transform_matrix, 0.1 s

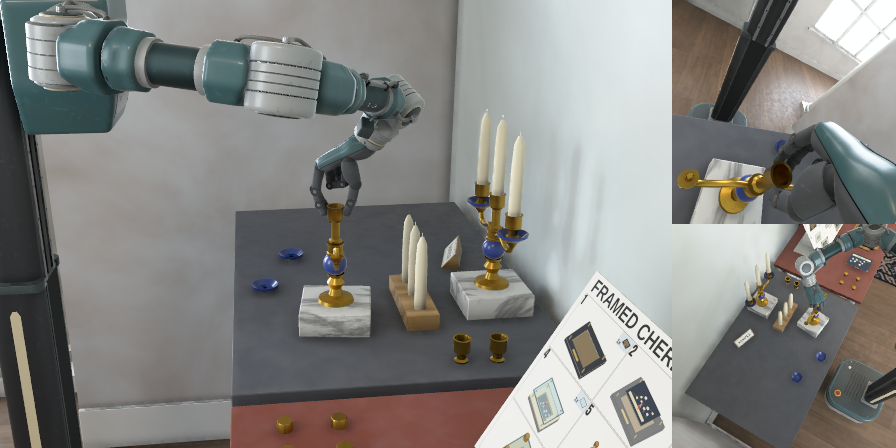R 472 -33 225, -1 -2 -100, -88 48 0, 23, tips 13 28 124, 24 67 126, 6 65 125, -10 40 63, -21 39 56. Base. Camera 341 -1331 671, 9 93 -34, 99 -10 -1
matrix: -0.477 -0.879 -0.007 0.472 -0.878 0.477 -0.022 -0.033 0.022 -0.005 -1.000 0.225; gripper: 0.023; thumb: 0.013 0.028 0.124; index: 0.024 0.067 0.126; middle: 0.006 0.065 0.125; ring: -0.010 0.040 0.063; little: -0.021 0.039 0.056
base: 0.000 0.000 0.000

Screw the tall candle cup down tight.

matrix: -0.844 -0.537 -0.007 0.472 -0.537 0.843 -0.021 -0.034 0.017 -0.014 -1.000 0.226; gripper: 0.009; thumb: 0.016 0.042 0.120; index: 0.023 0.058 0.124; middle: 0.006 0.059 0.123; ring: -0.010 0.040 0.060; little: -0.021 0.039 0.054
